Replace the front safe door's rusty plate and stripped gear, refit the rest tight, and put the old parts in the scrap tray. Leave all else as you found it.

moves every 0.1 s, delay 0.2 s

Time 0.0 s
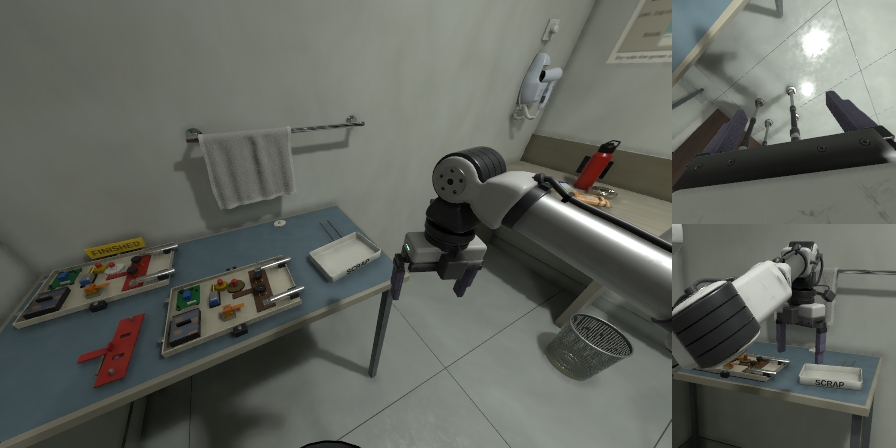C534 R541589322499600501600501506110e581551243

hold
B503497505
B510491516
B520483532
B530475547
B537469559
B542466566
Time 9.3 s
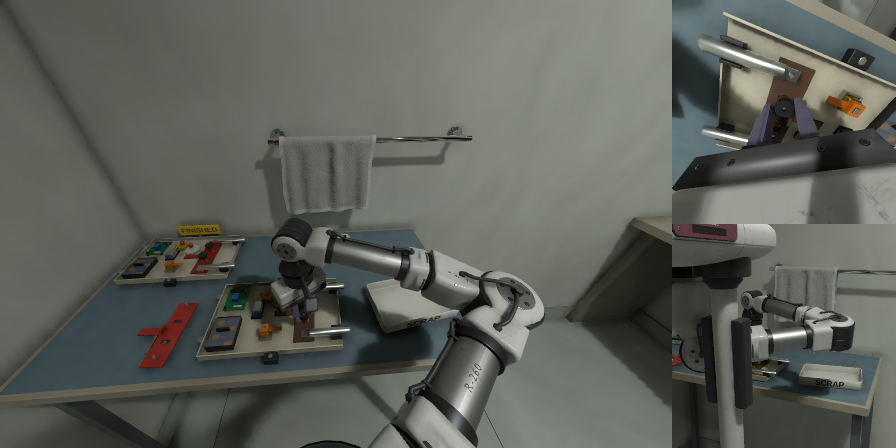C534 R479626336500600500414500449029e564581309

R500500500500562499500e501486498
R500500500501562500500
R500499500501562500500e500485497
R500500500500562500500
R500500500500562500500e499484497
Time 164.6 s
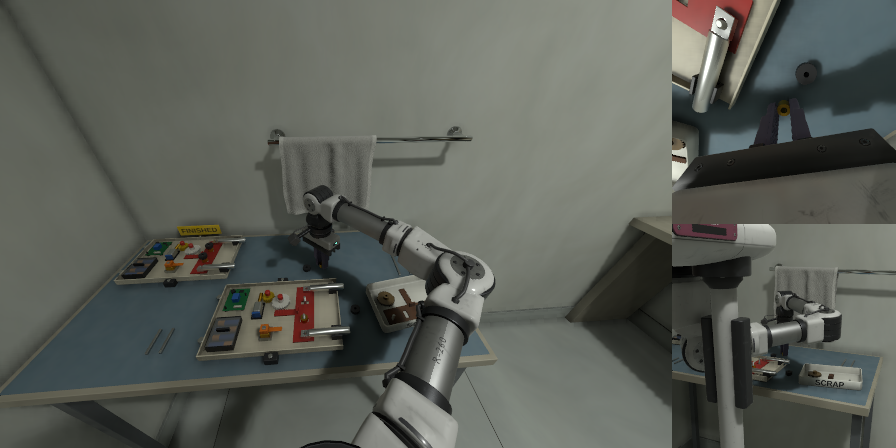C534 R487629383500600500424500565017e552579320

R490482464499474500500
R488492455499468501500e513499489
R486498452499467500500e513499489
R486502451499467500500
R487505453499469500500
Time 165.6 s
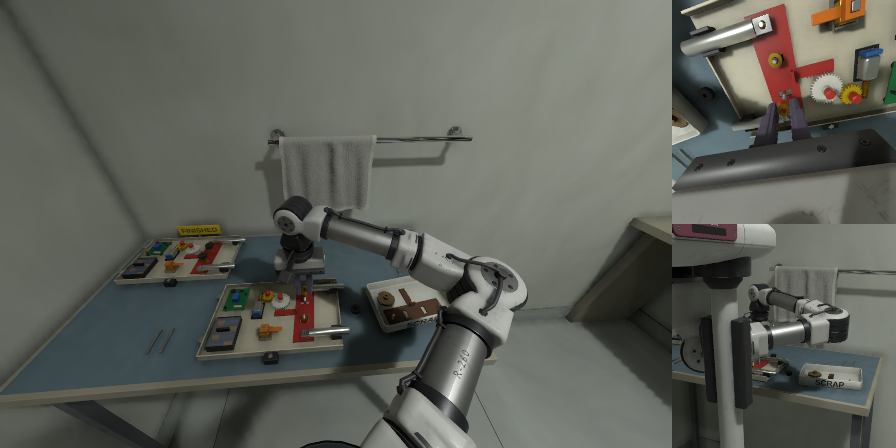C534 R478622349501600500400501493017e559577313

hold
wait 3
R500502500e501497499
R499505500
R499507500
R500508500
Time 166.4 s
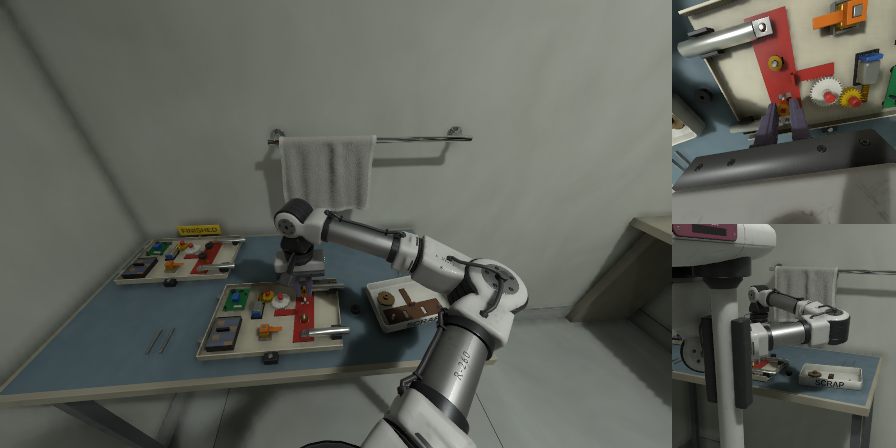C534 R478623349500600500400500492017e560577313

R500510500
R500512500
R500513500
R500512500
R500509500
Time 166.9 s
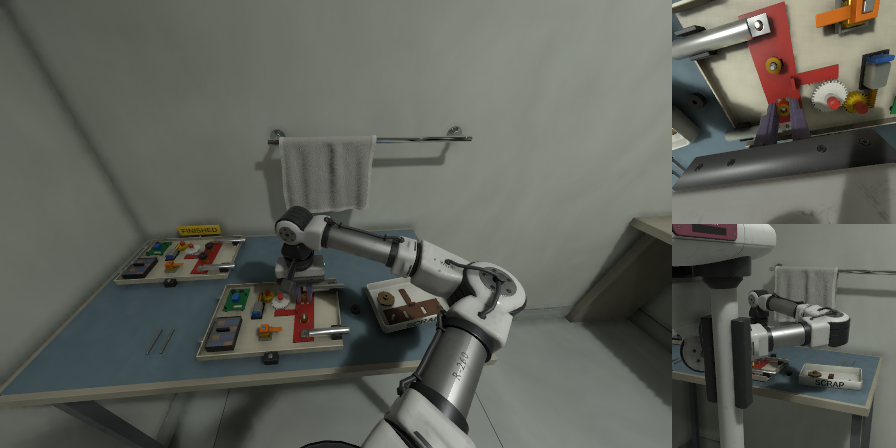C534 R477628349500600500400500492017e560580313

hold
hold
R500501500500500500511
R500500500
hold
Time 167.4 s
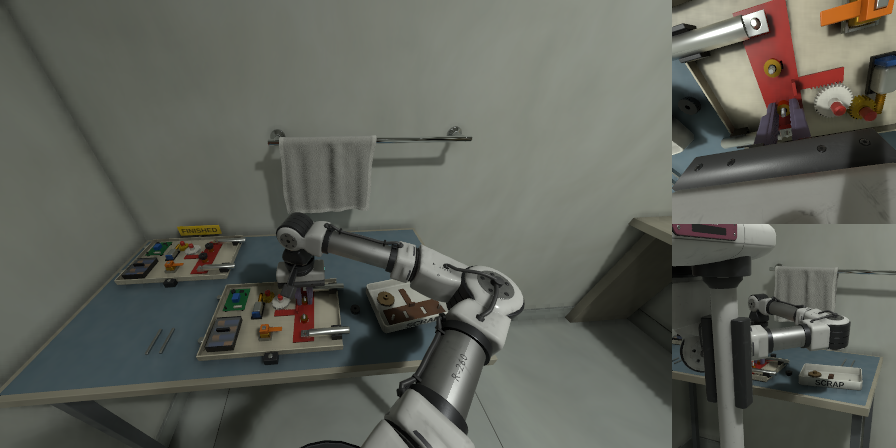C534 R477631349500600500400500492017e560582313

hold
hold
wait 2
R500489500
R500479501e499486500
R499474506
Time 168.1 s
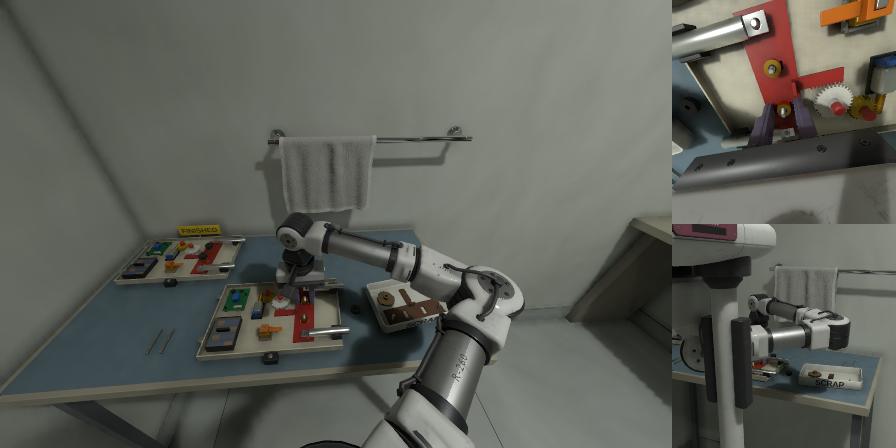C534 R477631349500600500400500492028e560582313

R499475514500499499506
R498483530500497500500
R497492543500495500500e482496515
R496498550500494500500e477496518
R496501551500494500500e476499518
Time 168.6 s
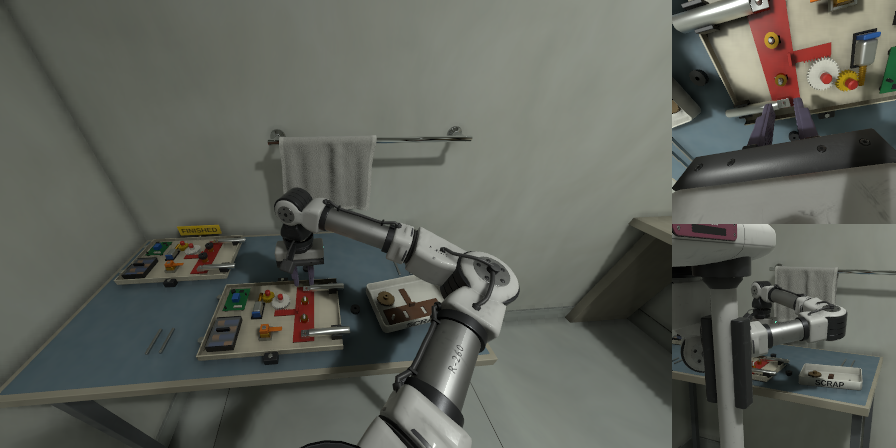C534 R477619358500600500401500490028e557576316

R496510546500495500500e478505516
R497519539501496500500e482509513
R498524525e488511509
R500523511
R500515503
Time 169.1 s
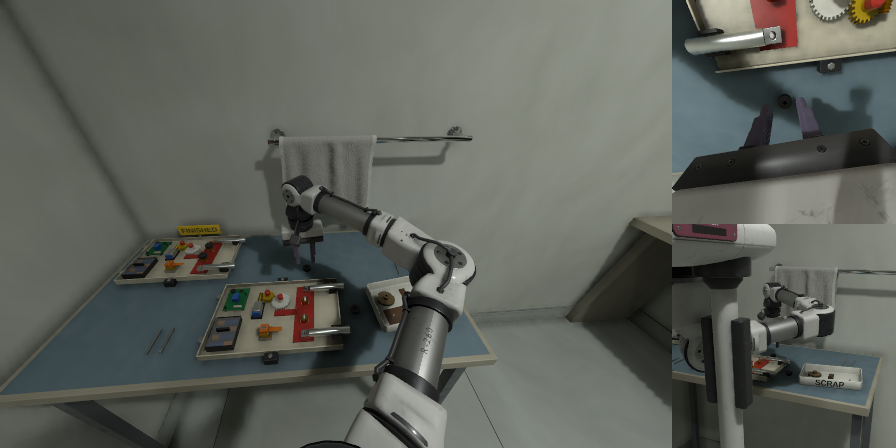C534 R475624381500600499402500481034e546577324

R500506501
hold
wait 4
R500505500
R500509500
R500512500
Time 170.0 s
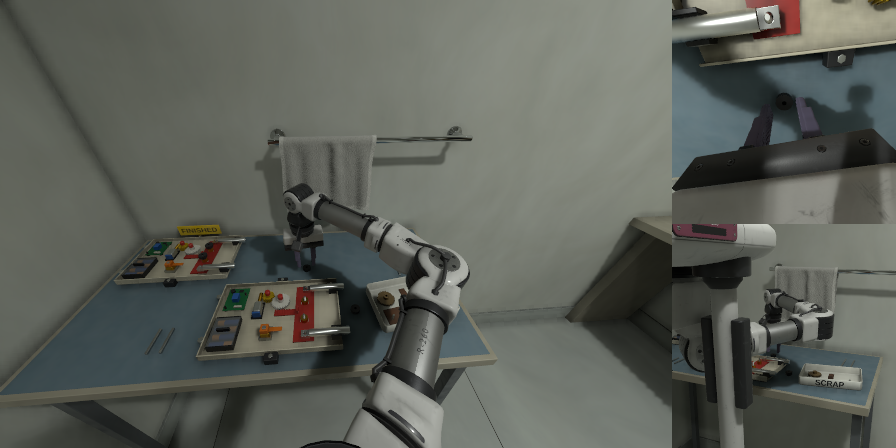C534 R475629382500600500402500481034e545580325

R500510500
R500507500
hold
hold
R500500500500500500478
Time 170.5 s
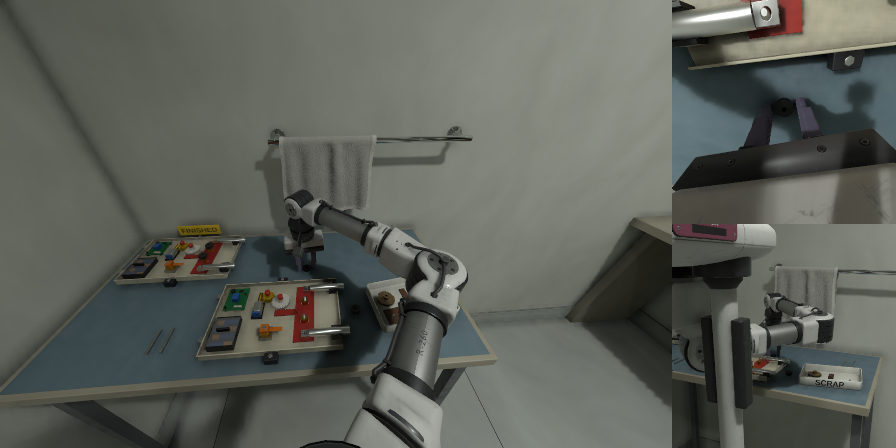C534 R475633382500600500402500481034e545583325

hold
hold
hold
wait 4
R500486500
R500473498500499500500e499485500
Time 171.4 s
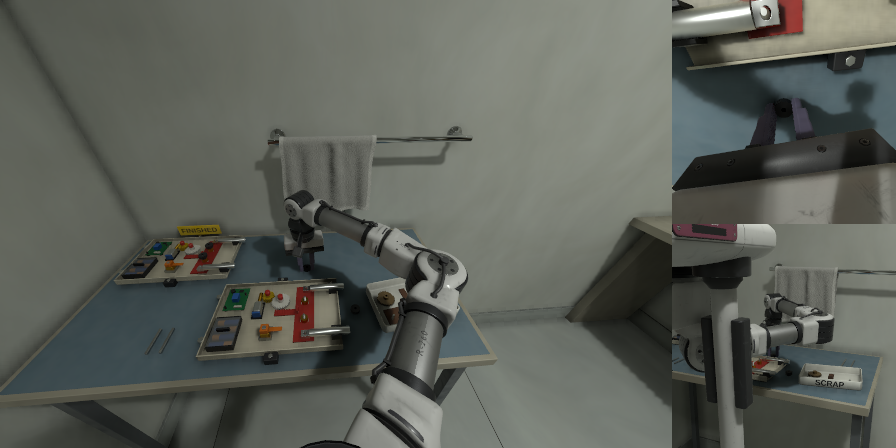C534 R475634382500600500402500481023e545583325

R500464492500497500500e501479498
R501464482499494500500e508481493
R503475465499486500500e515489489
R505488450499479500500e524498483
R505498442499476500500e526504481
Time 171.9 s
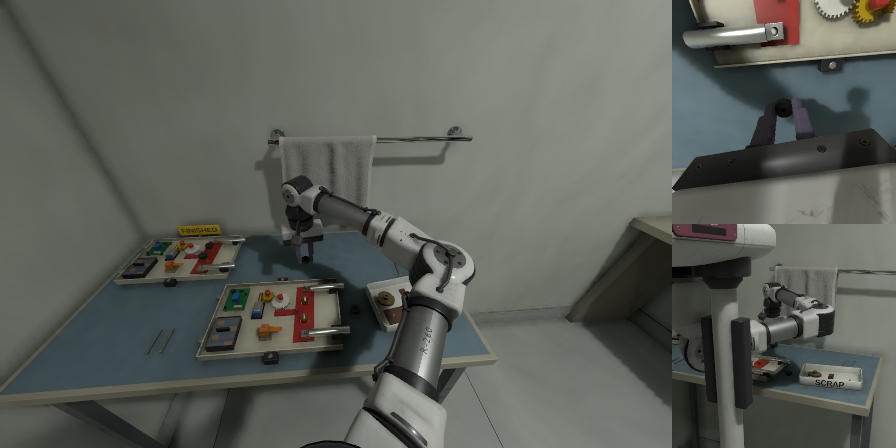C534 R475623380500600500402500478023e546576324

R504502443499477500500e524497480
R503509455499481500500e519490482
R502514470499487500500e514495487
R501511485
R500505495500498500500
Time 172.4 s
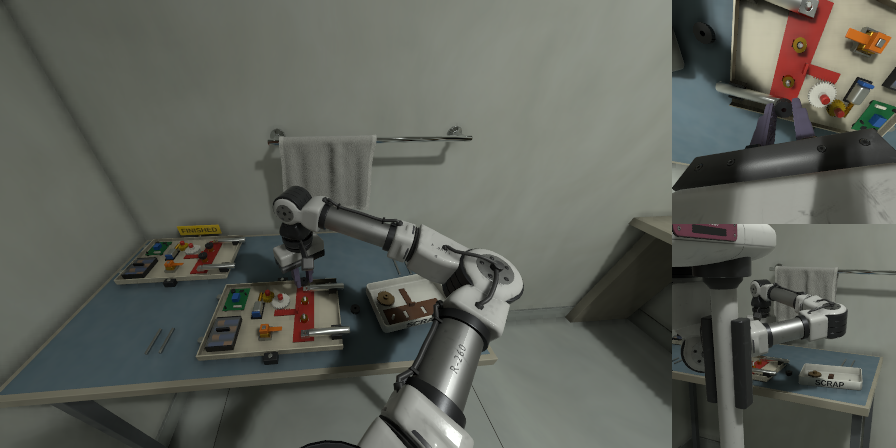C534 R477619353500600501419501442023e558573314

hold
R500500500
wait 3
R500502500
R500505500
R500507500
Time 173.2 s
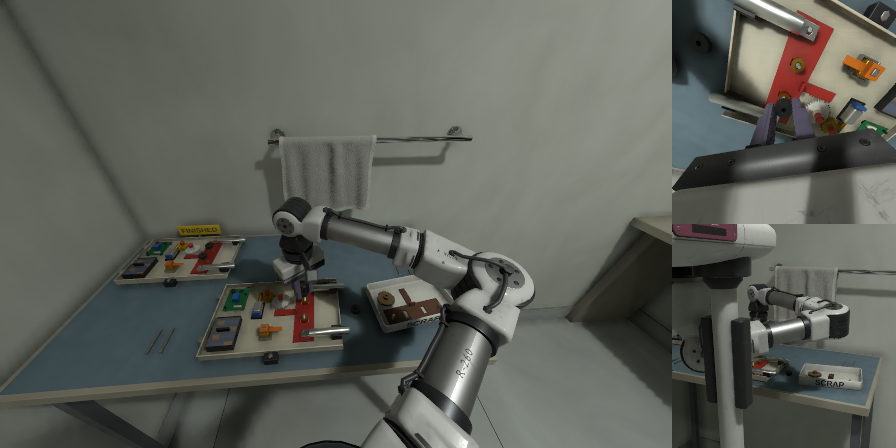C534 R477622349500600500422500437023e560574313

R500507501
R500507500
R500507500
R500505500
hold
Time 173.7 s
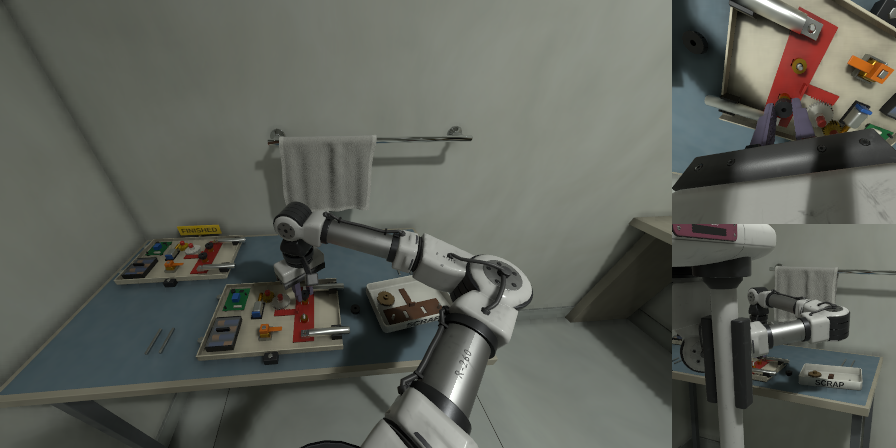C534 R477624349500600500422501437023e560575313

hold
R500501500500525500500e500494499
R500502500500550500500
R500502500500561500500e501491498
R500501500500562500500e500488498
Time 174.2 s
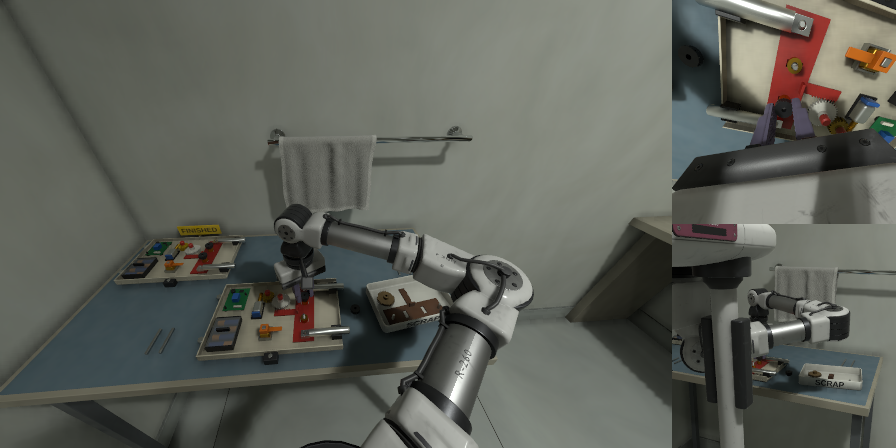C534 R477626349500600500410500457023e560575313

R500501500501562500500
R500501500501562500500e500488497
R500501500500562500500
R500501500500562500500e499485497
R500501500501562500500
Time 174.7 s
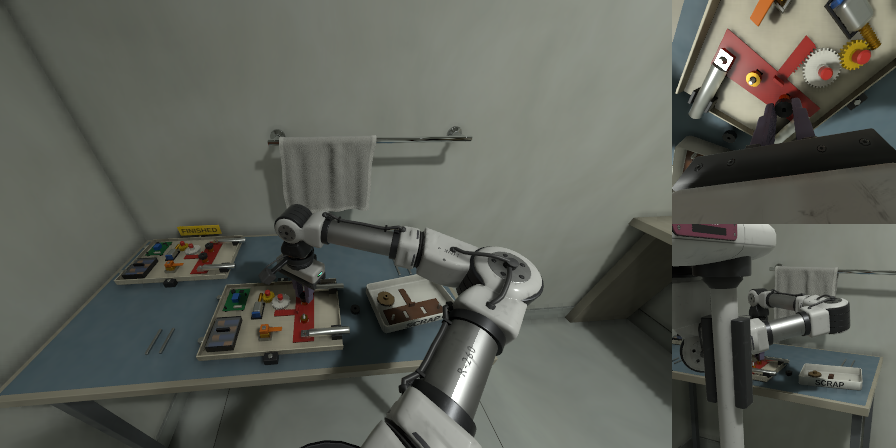C534 R477626349500600500415500553023e560570312

R500501500501562499500e498484497
R499501500500562499500e497482497
R499501500500562500500
R499501500501562500500e497485497
R500501500501562499500
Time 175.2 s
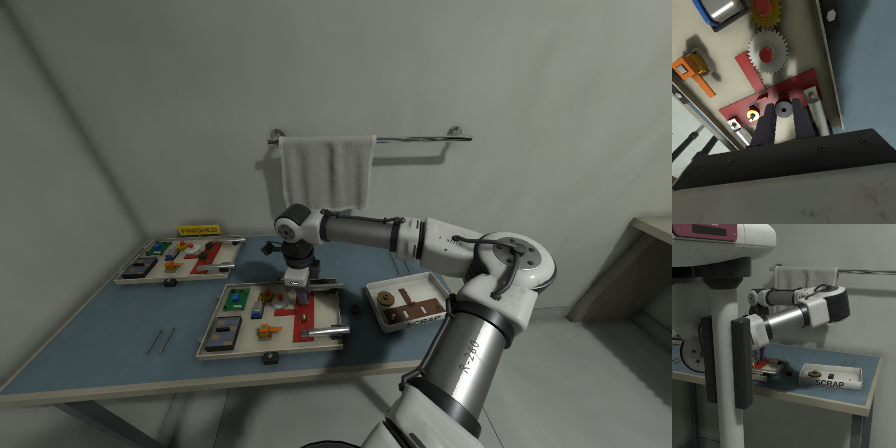C534 R477626349500600499522501598023e559562310

R500501500501562499500e499497500
R499501500501562499500
R499501500501561500500e499499500
R499501500501561499500e500501501
R500501500501562499500
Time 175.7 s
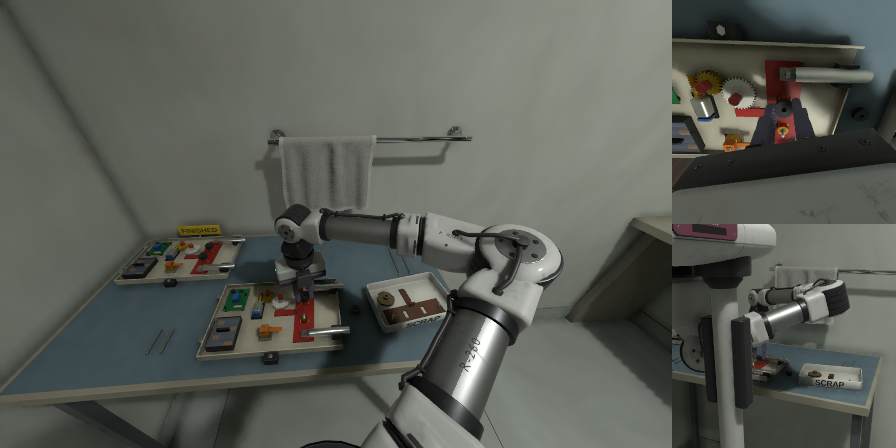C534 R477626349500600500597500522023e558558309

R500501500501562500500e500503501
R500501500500562499500
R499501500500562500500
R499501500501562500500
R500501500500558499510e499498500
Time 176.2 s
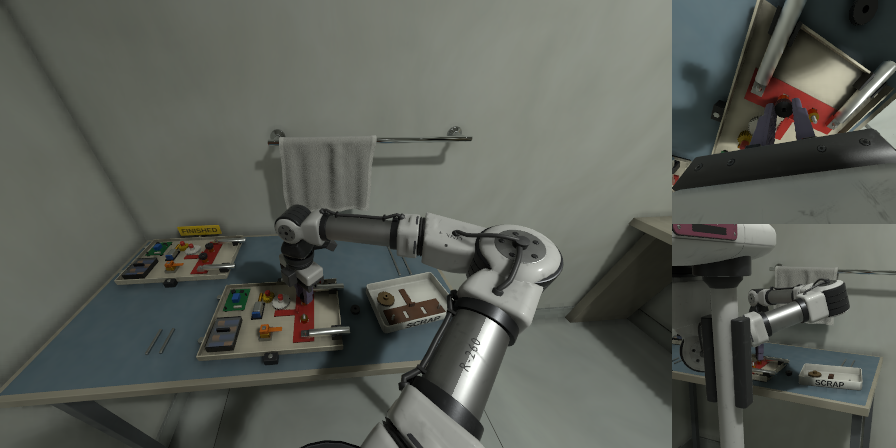C534 R477626349500600500563500422023e559558309

R500501500500537499506e501507502
hold
R500501500500502500500
hold
hold
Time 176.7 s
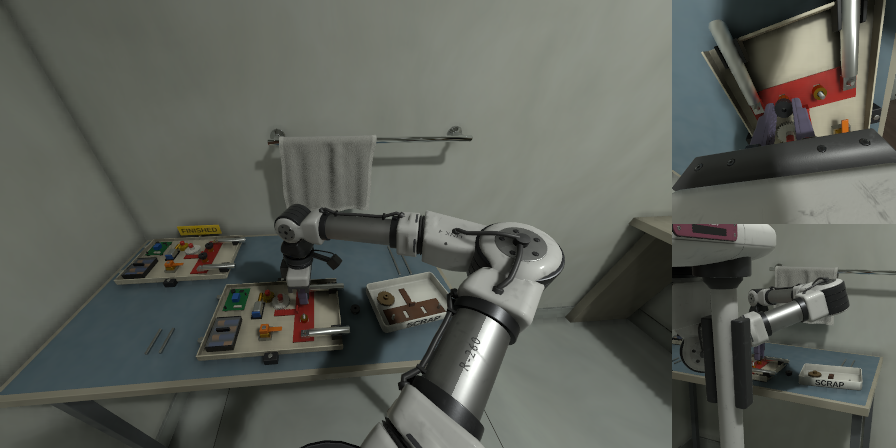C534 R477626349500600499501499400029e558557309

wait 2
R500500500500475500500
R500500500500450500500e503514503
R499500500500439500500
R499499500500439500500e502516504
R500500500499438500500e502514503
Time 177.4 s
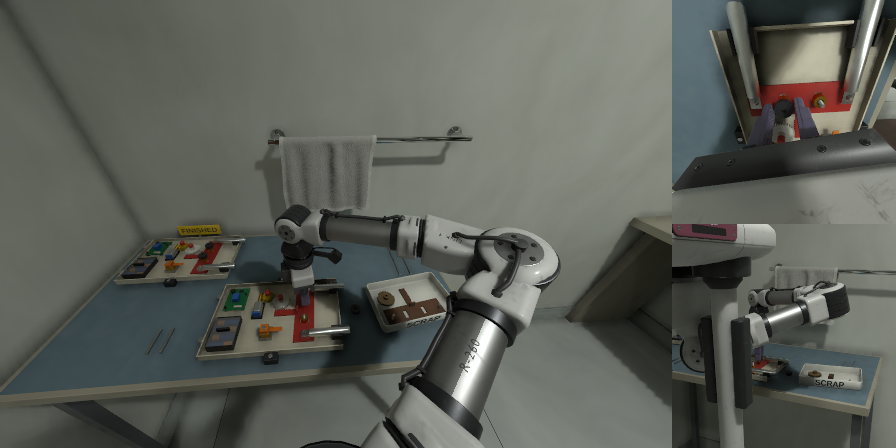C534 R477626349500600499525499403029e559560310

R501500501499438500500
R500500500499438500500e502515503
R500500500500438501500e501512502
R500500500500438501500
R500500500500438500500e500511502
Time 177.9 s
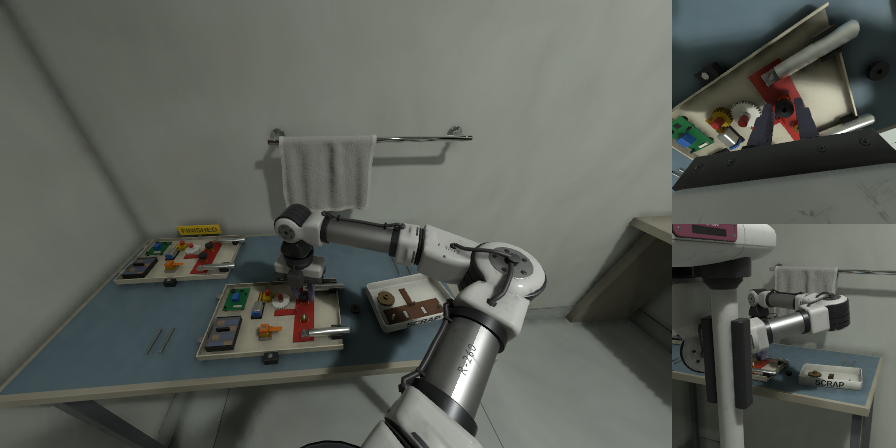C534 R477626349500600500598500479029e560568311

R500500500500438500500
R500499500500438500500e499509502
R500499500499439500500
R500500500499439500500e498509503
R500501500500438500500
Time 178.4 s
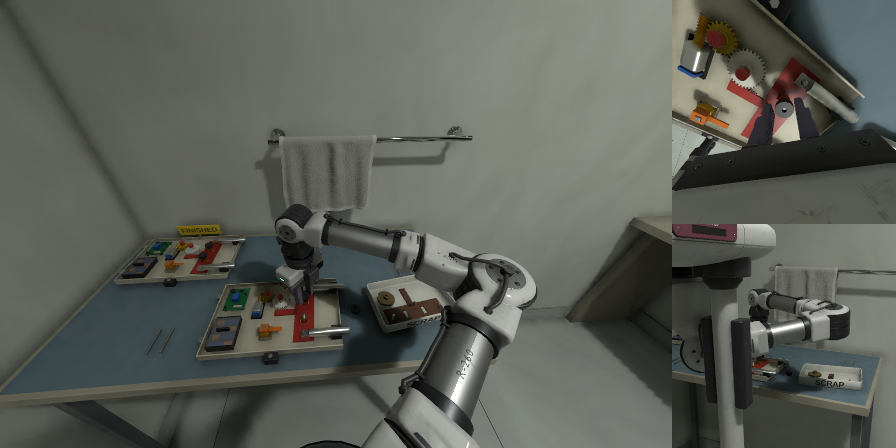C534 R477626349500600500552500586029e561574312

R500500500500438500500e499509502
R500500500500438500500
R500500501500438500500e500507501
R500500500500438500500
R500500500500438500500e500501500
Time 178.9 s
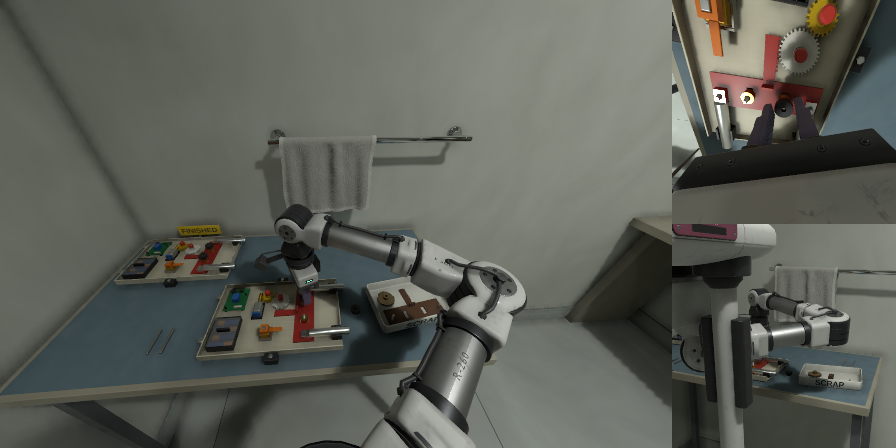C534 R477626349500600500446500584029e560580313

R500500500500438500500e501489498
R500499500500438500500e501489498
R500499499499438500500
R500500500499442500483e500507501
R500501500500463500500
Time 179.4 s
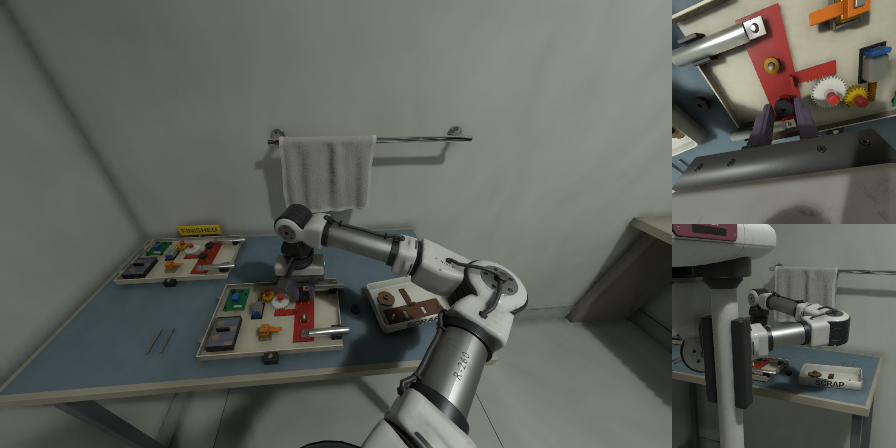C534 R477626349500600500401500488029e560578313

R500500500500486500500
hold
hold
hold
hold
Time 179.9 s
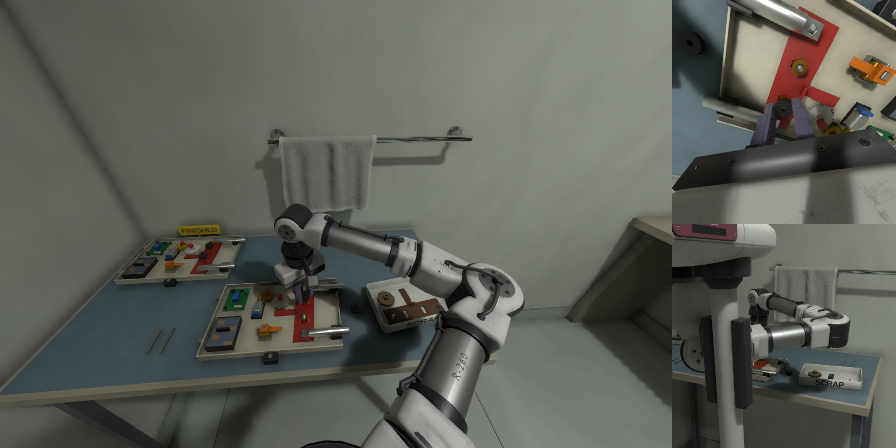C534 R477626349500600500422500437023e560581313

hold
R500500500500525500500
R500500500500550500500e500492499
R500500500500561500500
R500500500501561500500e501490498
R500500500501562500500
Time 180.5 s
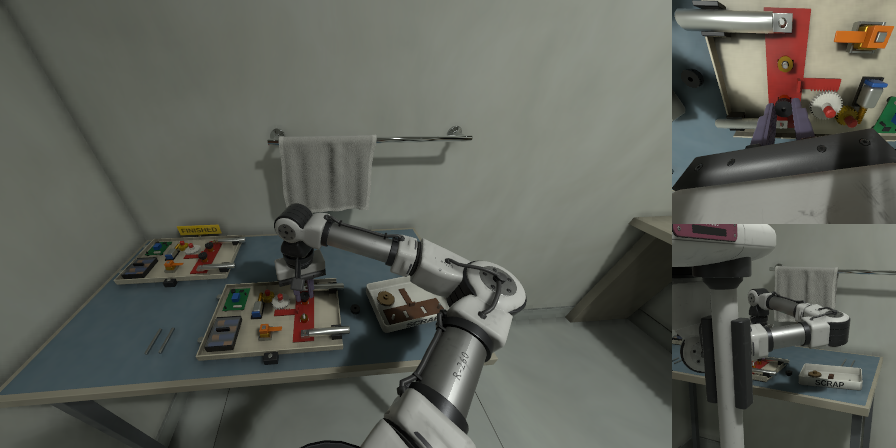C534 R477625349500600500402500478023e560579313

R500500500501562500500e500488498
R500500500500562500500
R500500500500562500500e500489498
R499500500500562500500
R499500500501562499500e500486498
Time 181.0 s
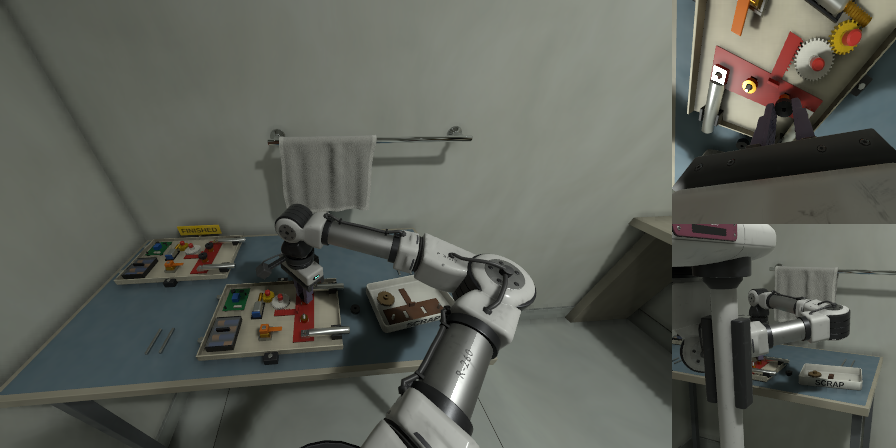C534 R478626349500600500438500578023e560574312

R500500500501562499500
R500500500500562500500e499485497
R499500500500562500500
R499500500501562500500e499486497
R499500500501562500500
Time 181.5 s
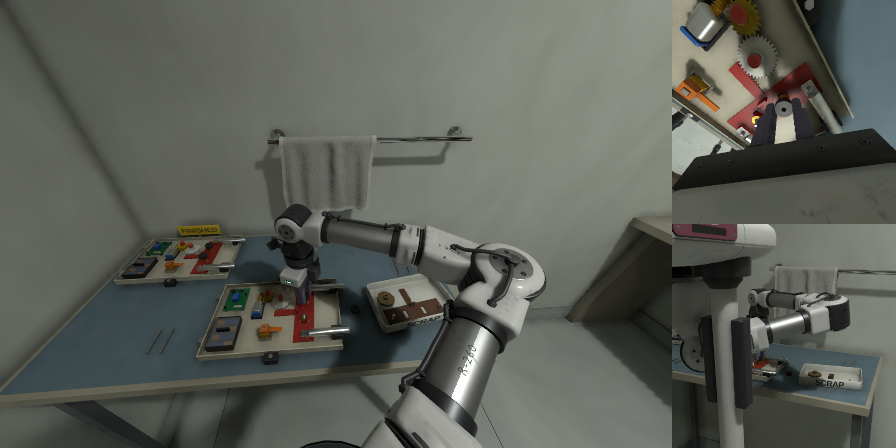C534 R478626349500600499543500590023e560568311

R500500500501562500500e498484496
R500500500501562500500
R500500500501562499500e496481496
R500500500501561499500
R500500500500561499500e498497501
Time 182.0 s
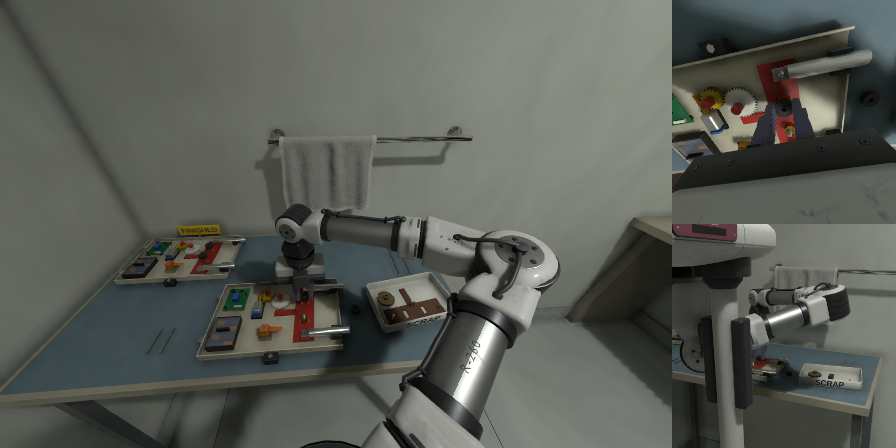C534 R478626349499600500600501500023e559560309

R500500500500562499500
R500500500500562499500e500501501
R500500500500562499500e499502501
R500500500500558499510
R500500500500537499506
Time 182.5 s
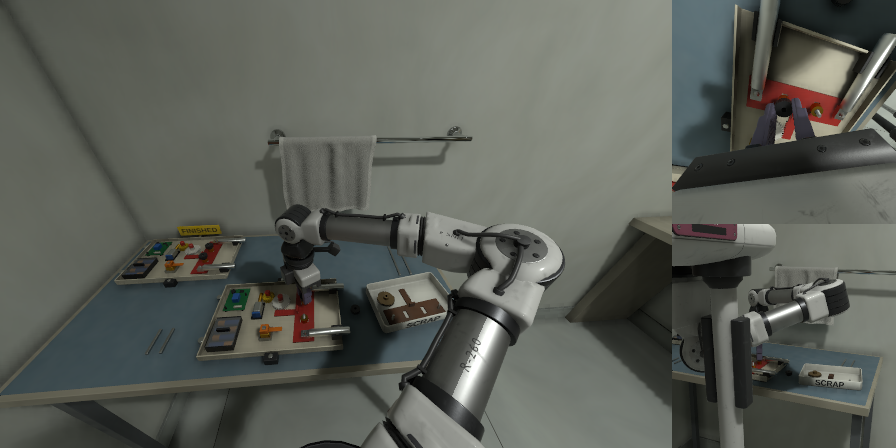C534 R477626349500600500544500410023e559557309

R500500500500515499500
R500500500500503500500
hold
hold
hold
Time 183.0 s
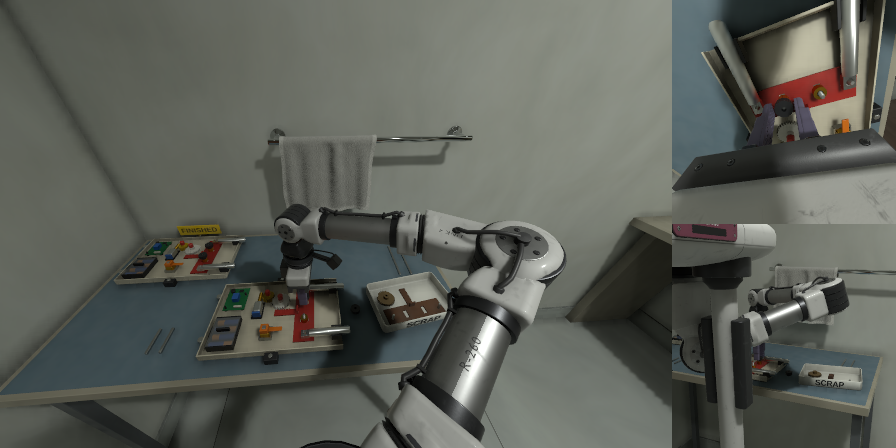C534 R477626349500600500501500400029e558556309

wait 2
R500500500500475500500
R500500500500450500500e502514504
R500501500499439500500
R500500500500438500500e502516504
R500500500500438500500
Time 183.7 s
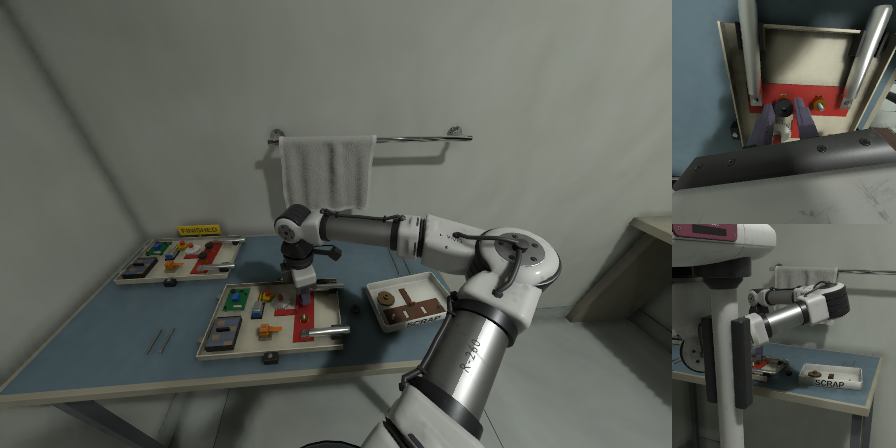C534 R477626349500600500545500411029e559559309

R500500500499438500500e501512503
R500500500499438500500
R500500500499438500500e501514503
R500500500500438500500e501512502
R500500500500438500500
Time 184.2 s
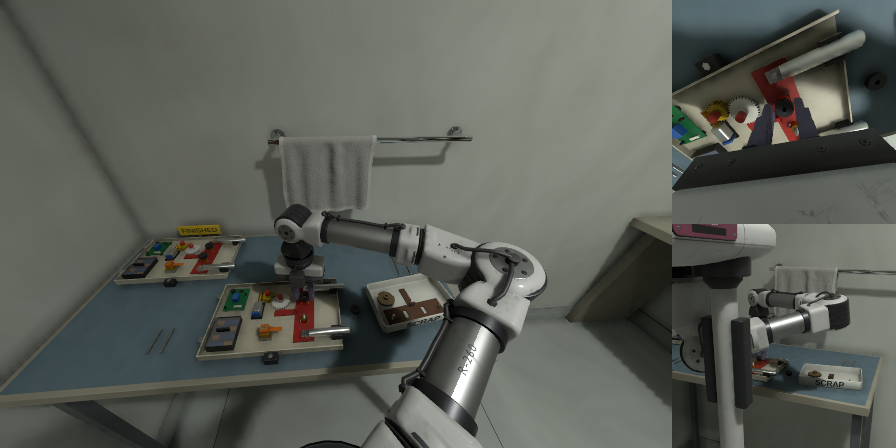C534 R477626349500600500600500502029e560567311

R500500500499439500500e501512502
R500501500499439500500
R500500500500438500500e499509502
R500500500500438500500
R500500500499438500500e499508502
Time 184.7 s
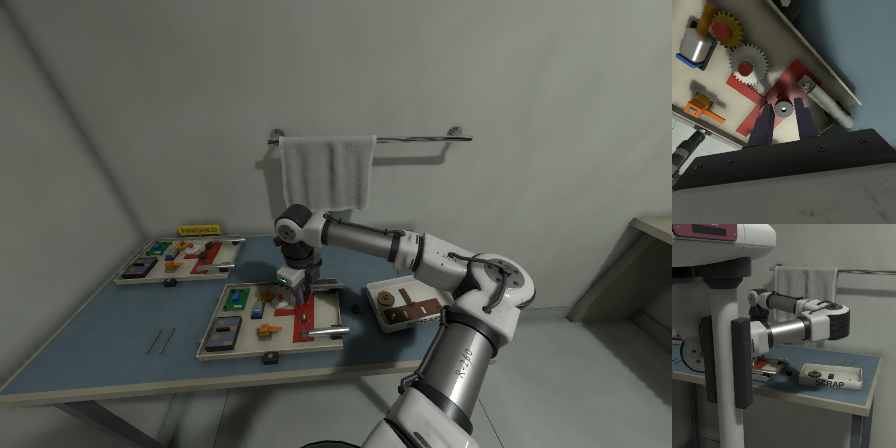C534 R477626349500600500542500591029e560574312

R500501500499438500500
R500500500500438500500e500508501
R500500500500438500500
R499500500500438500500e500507501
R499500500499438500500
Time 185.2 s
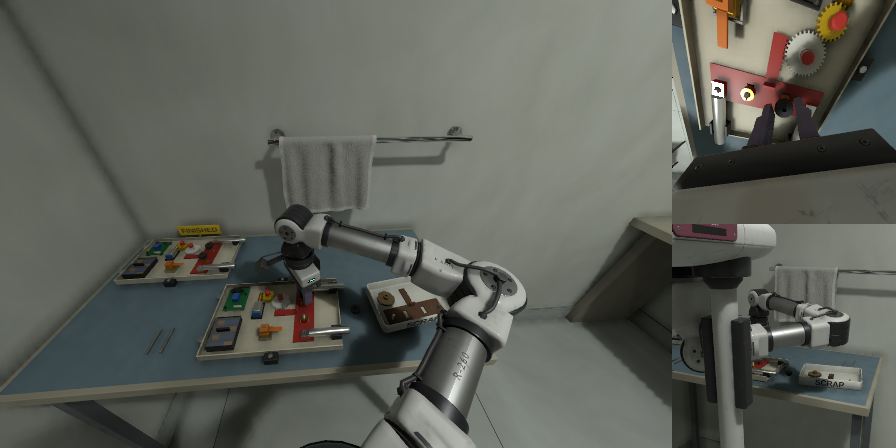C534 R478626349500600500437500577029e560579313

R500500500499438500500e501494499
R500500500499438500500e502489498
R501500500500438500500e502495498
R500500500500442501483
R500500500500463501500
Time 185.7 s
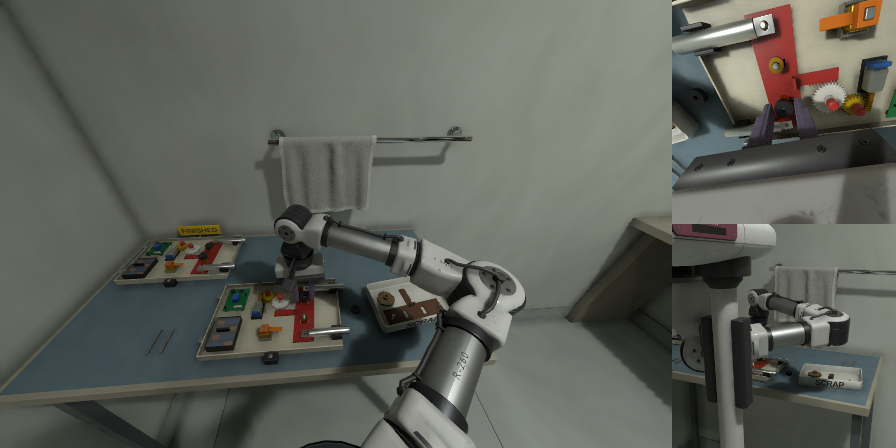C534 R477626349500600500403500477029e560579313

R500500500500486500500
hold
hold
hold
hold
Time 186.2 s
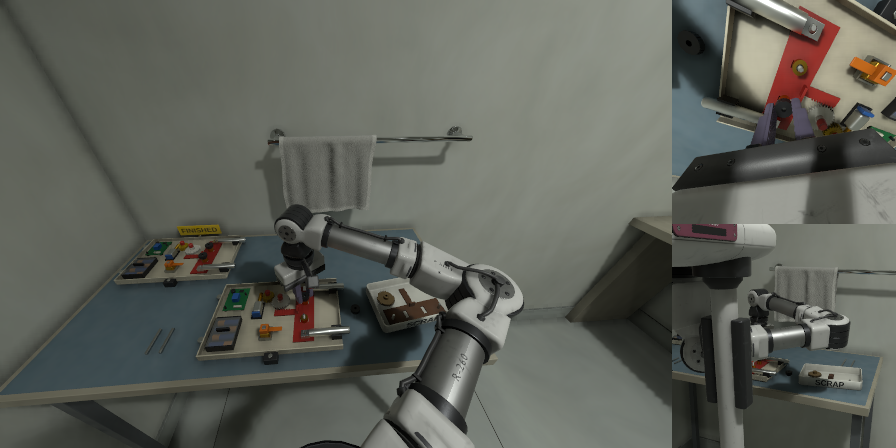C534 R477626349500600500422500437022e560581313

hold
R500500500500525500500e501494499
R500500500500550500500
R500500500500561500500e499488499
R500500500500561500500
R500500500500562500500e501490498
R500500500501562500500
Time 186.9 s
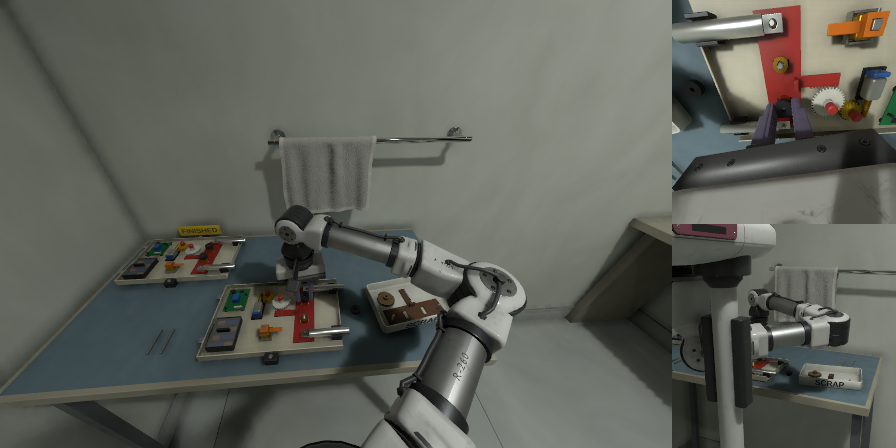C534 R477626349500600500401500489022e560578313

R500500500501562500500e500489498
R500500500500562500500
R500500500500562500500e499487498
R500500500500562499500
R500500500500562499500e498487499
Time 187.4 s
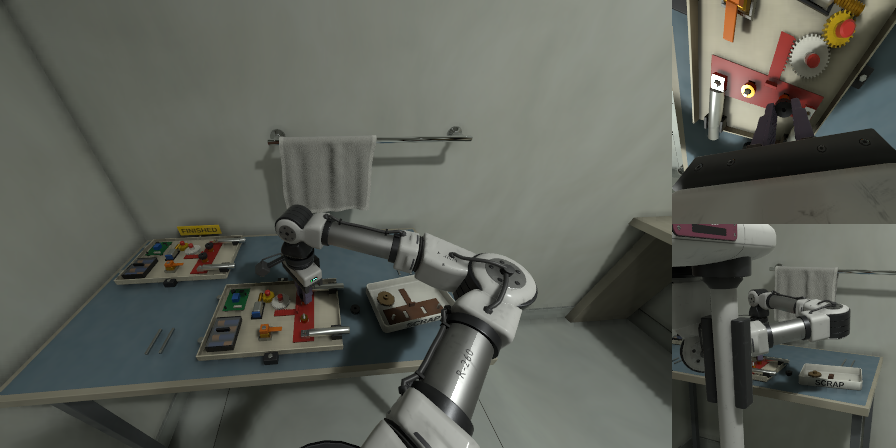C534 R478626349500600500447500585022e561573312

R500500500500562499500e498484498
R500500500500562500500
R500500500501562500500e498485497
R500500500501562499500
R500500500501562499500e497483497
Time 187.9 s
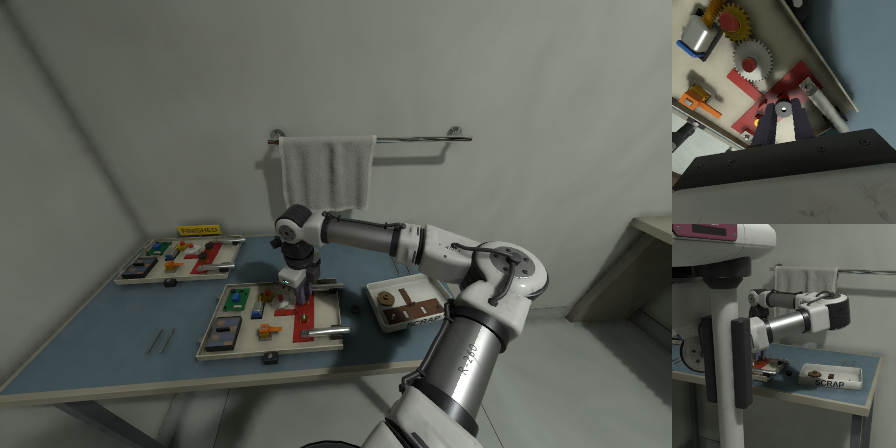C534 R477626349500600500543501590022e560566311

R500500500501562499500
R500500500501562499500e496483497
R500500500501562499500
R500500500500562499500e499498500
R500500500500562499500
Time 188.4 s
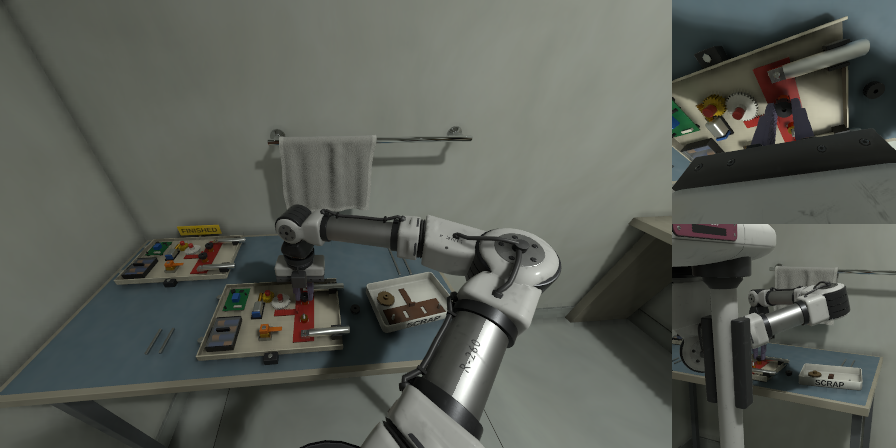C534 R477626349500600500600500500022e559559309

R500500500500561499500e499500501
R500500500500561499500e499500501
R500500500500558499510
R500500500500538499507
hold
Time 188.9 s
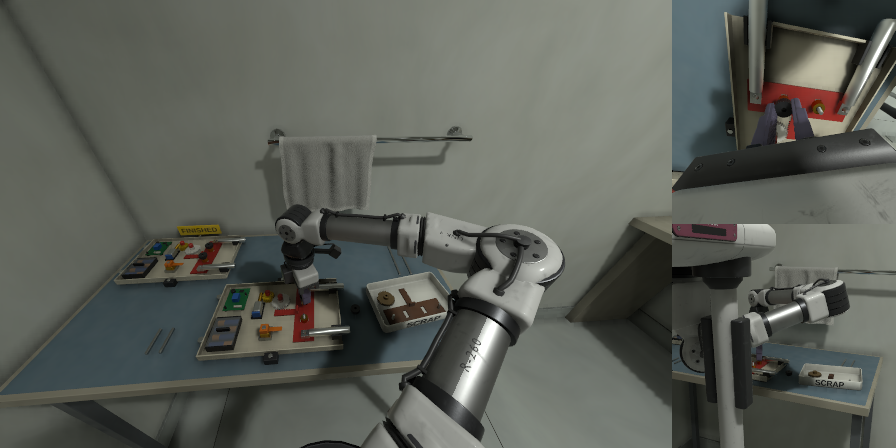C534 R477626349499600500534500406022e559557309

hold
hold
R500500500500500500500
hold
hold
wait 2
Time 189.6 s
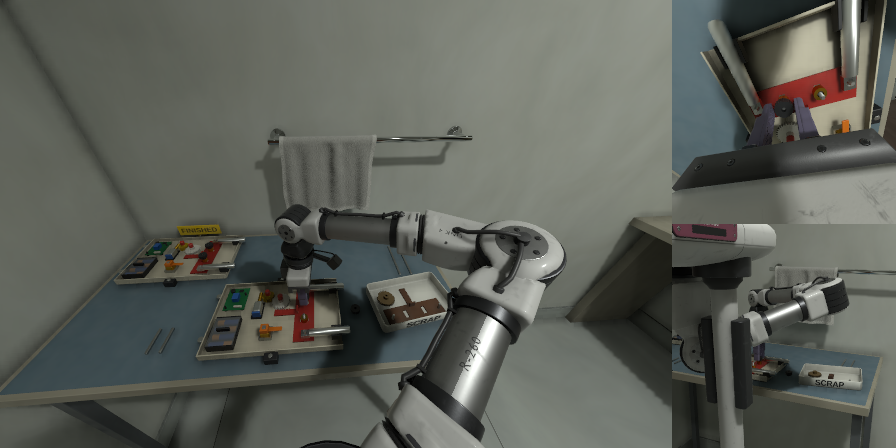C534 R477626349500600500501500400029e558556309

R500500500500475500500
R500500500500450500500e504514503
R500501500500439500500
R500500500500439500500e502516504
R500500500499438500500e502514503
R500500500499438500500
